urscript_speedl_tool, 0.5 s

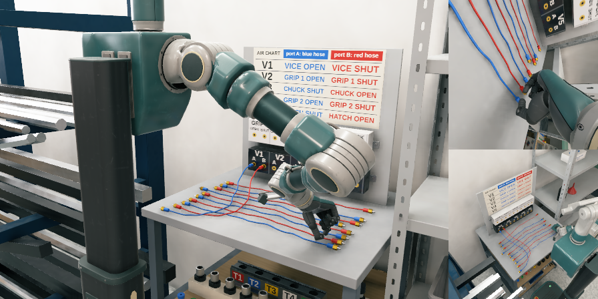R 281 537 1065, 38 88 -28, 57 1 82, 6, tips 17 32 107, 18 62 108, 6 43 74, -10 40 66, -22 39 59. Base. Camera 562, 0 26 97, 100 0 0

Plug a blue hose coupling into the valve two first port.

speedl(in_tool([0.010, 0.001, 0.047, 0.00, 0.00, 0.00]), a=5)
rq_move(240)
set_thumb([0.000, 0.000, 0.000])
set_index([0.000, 0.000, 0.000])
set_middle([0.000, 0.000, 0.000])
set_ring([0.000, 0.000, 0.000])
set_little([0.000, 0.000, 0.000])
set_base([0.000, 0.000, 0.000])
